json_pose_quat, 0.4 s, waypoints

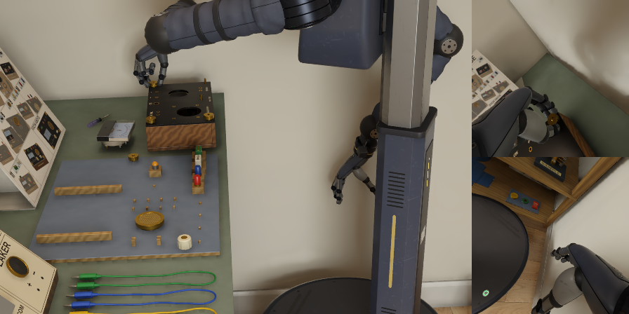R 70 -264 533, -33 -3 -94, 94 7 -33, 96, tips 15 -12 123, 21 106 124, 4 106 125, -13 107 122, -28 104 102. L 592 -39 911, 0 0 -100, -95 -32 0, 17, tips 15 -30 125, 25 -62 126, 6 -63 127, -10 -41 66, -21 -39 59. Base. Camera -462 1712 1658, 38 -82 -44, -91 -41 -4
{"right": {"position": [0.070, -0.264, 0.533], "rotation": [0.115, -0.669, -0.724, 0.125], "gripper": 0.096, "thumb": [0.015, -0.012, 0.123], "index": [0.021, 0.106, 0.124], "middle": [0.004, 0.106, 0.125], "ring": [-0.013, 0.107, 0.122], "little": [-0.028, 0.104, 0.102]}, "left": {"position": [0.592, -0.039, 0.911], "rotation": [0.002, -0.812, 0.584, 0.000], "gripper": 0.017, "thumb": [0.015, -0.030, 0.125], "index": [0.025, -0.062, 0.126], "middle": [0.006, -0.063, 0.127], "ring": [-0.010, -0.041, 0.066], "little": [-0.021, -0.039, 0.059]}, "base": [0.000, 0.000, 0.000]}

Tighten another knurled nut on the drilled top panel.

{"right": {"position": [0.070, -0.265, 0.533]}, "left": {"position": [0.591, -0.040, 0.910], "rotation": [0.002, -0.811, 0.585, 0.001], "gripper": 0.001, "thumb": [0.016, -0.042, 0.121], "index": [0.023, -0.055, 0.123], "middle": [0.006, -0.059, 0.123], "ring": [-0.010, -0.041, 0.062], "little": [-0.020, -0.039, 0.056]}}
